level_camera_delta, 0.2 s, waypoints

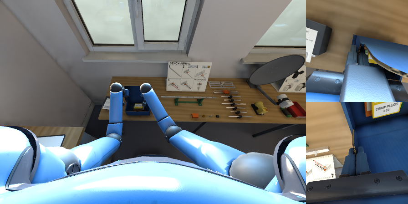R -40 697 518, 2 91 42, -100 0 5, 6. L -232 697 522, 0 91 42, 100 0 1, 6. Base. Camera 873, 0 83 55, 100 0 0

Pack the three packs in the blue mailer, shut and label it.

R500515475532506501494 L500520475532494497494 B500500500
